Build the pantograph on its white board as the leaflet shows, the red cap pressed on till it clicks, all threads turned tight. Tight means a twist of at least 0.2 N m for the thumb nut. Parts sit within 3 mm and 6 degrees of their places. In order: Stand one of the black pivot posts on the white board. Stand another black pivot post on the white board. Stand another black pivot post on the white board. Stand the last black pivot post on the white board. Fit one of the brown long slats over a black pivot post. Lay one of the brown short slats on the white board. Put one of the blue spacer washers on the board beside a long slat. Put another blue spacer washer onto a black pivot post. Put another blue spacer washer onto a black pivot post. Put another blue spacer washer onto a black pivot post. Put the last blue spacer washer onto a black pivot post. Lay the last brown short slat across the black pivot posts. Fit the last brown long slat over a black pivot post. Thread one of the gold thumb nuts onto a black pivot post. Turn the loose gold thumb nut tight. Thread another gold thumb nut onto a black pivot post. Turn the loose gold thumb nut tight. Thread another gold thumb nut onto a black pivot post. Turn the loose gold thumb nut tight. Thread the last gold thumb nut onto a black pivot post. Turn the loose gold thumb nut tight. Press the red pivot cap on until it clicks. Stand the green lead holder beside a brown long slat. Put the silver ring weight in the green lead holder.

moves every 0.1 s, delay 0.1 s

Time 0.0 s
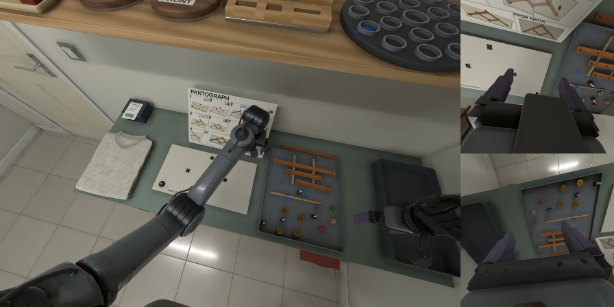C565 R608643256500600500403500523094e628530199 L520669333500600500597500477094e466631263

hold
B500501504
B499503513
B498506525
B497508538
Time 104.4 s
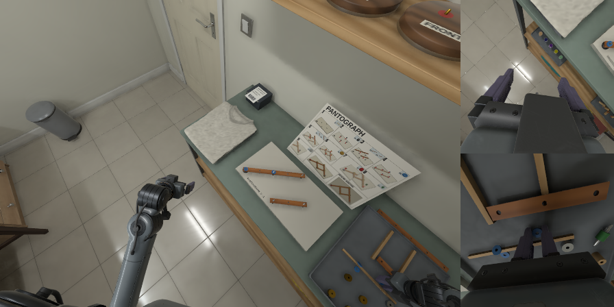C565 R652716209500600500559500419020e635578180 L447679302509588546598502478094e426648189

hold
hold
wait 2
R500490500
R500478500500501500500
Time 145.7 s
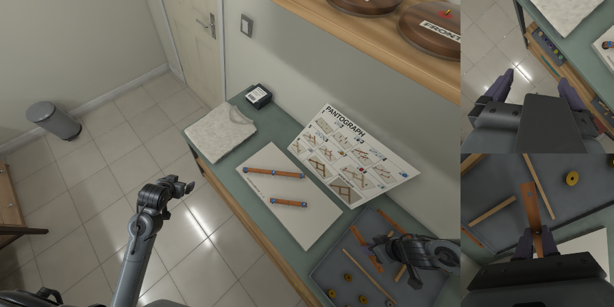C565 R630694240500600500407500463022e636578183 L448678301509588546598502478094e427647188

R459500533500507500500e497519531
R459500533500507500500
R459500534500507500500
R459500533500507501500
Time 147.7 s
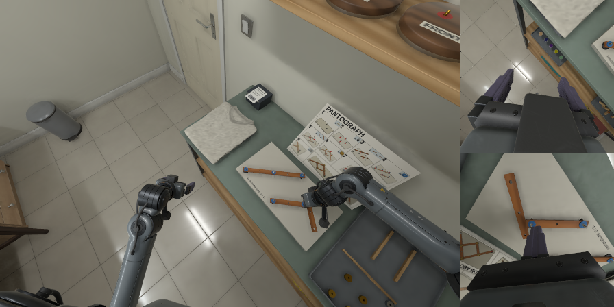C565 R582694280500600500400500493003e623599225 L448678301509588546598502478094e427647188

R522509485500502500500
R515513491
R507512496
R502507498
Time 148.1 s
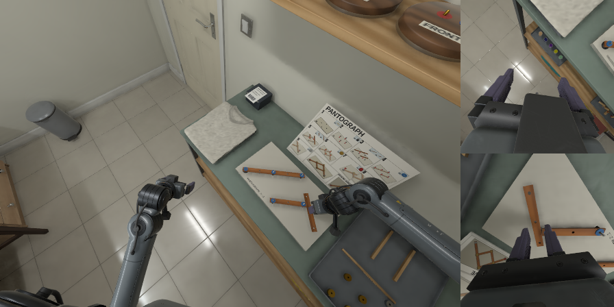C565 R592698274500600500400500495031e627598217 L448678301509588546598502478094e427647188

R500503500
hold
hold
hold
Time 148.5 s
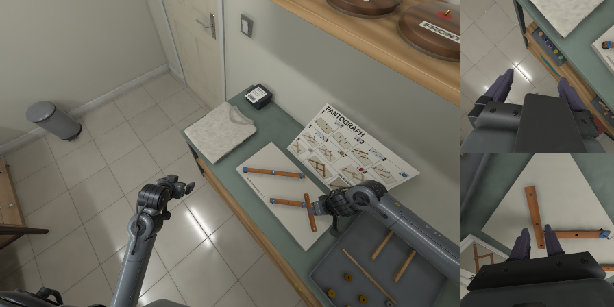C565 R592700273500600500400500495031e627599217 L448678301509588546598502478094e427647188

hold
R501512499
R501523498
R500525498
R500521500
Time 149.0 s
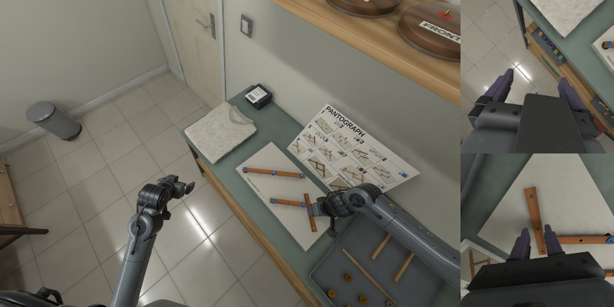C565 R592706273500600500400500495031e626601217 L448678301509588546598502478094e427647188

R500516500
R500510500
R500505500
R500502500
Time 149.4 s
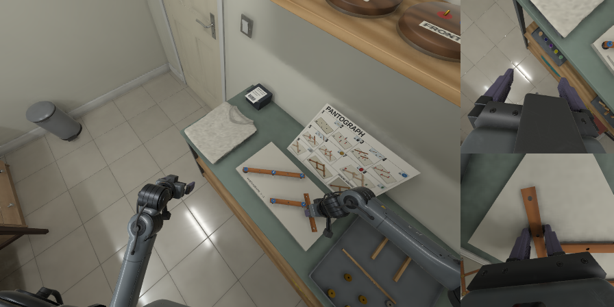C565 R592712273500600500400500495031e624604218 L448678301509588546598502478094e427647188

hold
R500500500500501500469
hold
hold
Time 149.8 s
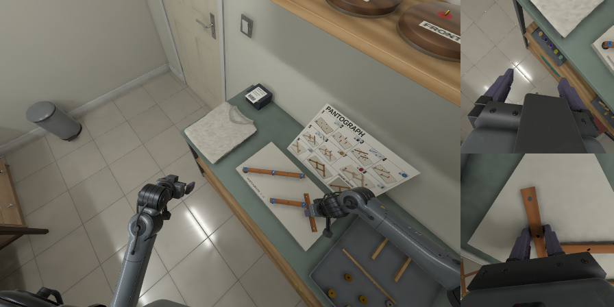C565 R592713273500600500400500496031e624605218 L448678301509588546598502478094e427647188

hold
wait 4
R501500501
R503499501
R504499500
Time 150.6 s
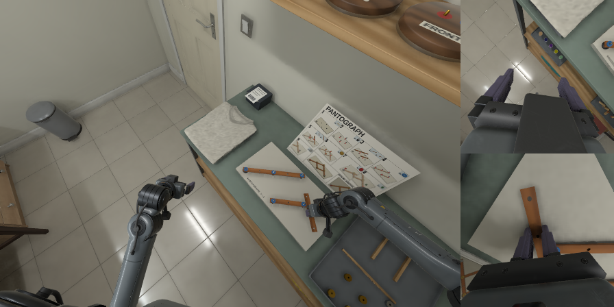C565 R593713273500600500400500496022e624605218 L448678301509588546598502478094e427647188

R504498500
R503495500
R503491500
R502493500
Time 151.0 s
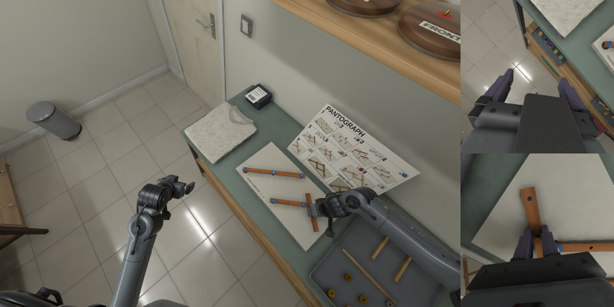C565 R594711273500600500400500496022e625604217 L448678301509588546598502478094e427647188

hold
hold
R500491500
R499481501e505489501
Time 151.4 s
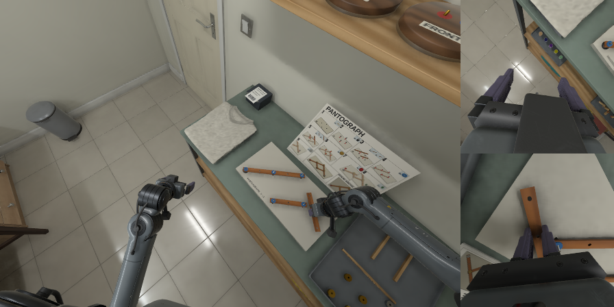C565 R595710273500600500400500496022e625603217 L448678301509588546598502478094e427647188

R495472504499501500500
R488468509499502500500
R476475517500503500500
R465485524500504501500
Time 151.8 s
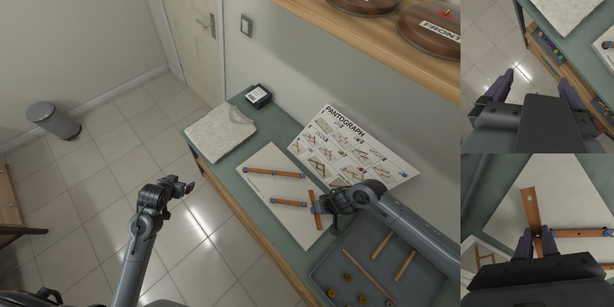C565 R592698275500600500400500498022e627598218 L448678301509588546598502478094e427647188

R459493528500504501500
R459497528500503500500e476502540
R459500527500503499500e474495543
R460500528500504500500e472495541
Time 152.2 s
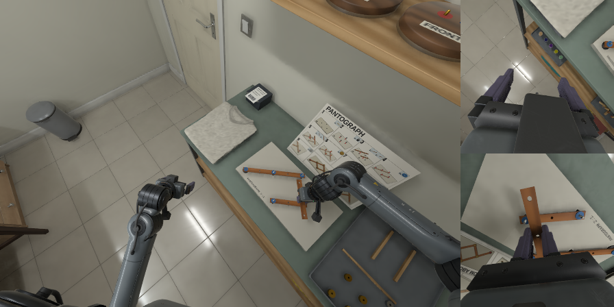C565 R576694286499600500400500503022e619601232 L448678301509588546598502478094e427647188

R462501526500504500500e471500534
R465501524500503500500
R471501519500503500500
R478502515501503500500
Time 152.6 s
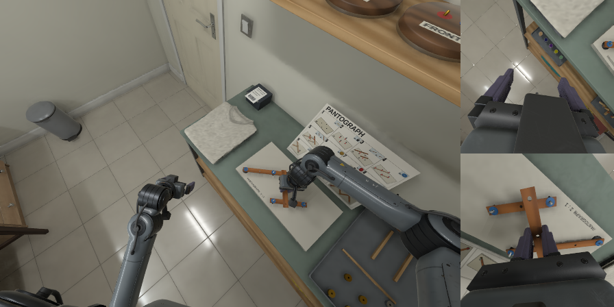C565 R559695298500600500400500509022e606600248 L448678301509588546598502478094e427647188

R487503509
R494503504500501500500
R498502502
hold
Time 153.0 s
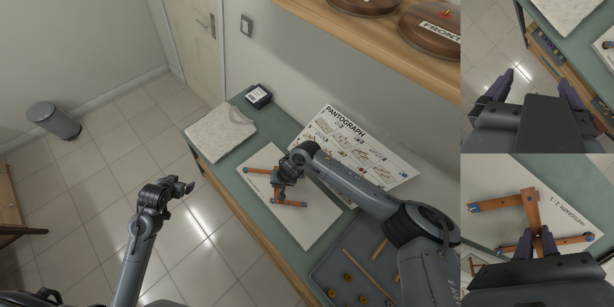C565 R552696302500600500401500512022e599602252 L448678301509588546598502478094e427647188

hold
hold
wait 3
R500504501
R500510501
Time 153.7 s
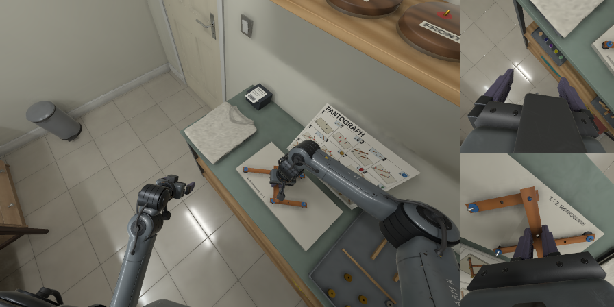C565 R552696302500600500401500512022e599602253 L448678301509588546598502478094e427647188

R500515500
R500516500
R501513500
R500509500
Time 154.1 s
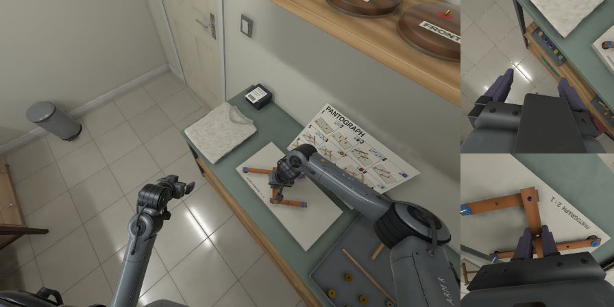C565 R552702303500600500401500512022e597605253 L448678301509588546598502478094e427647188

R500506500
R500506500
R500507500
R500508500
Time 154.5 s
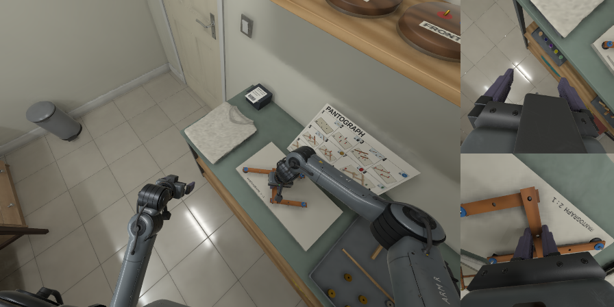C565 R552705303500600500401500512022e596606252 L448678301509588546598502478094e427647188

R500507500
R500506500
hold
R500501500
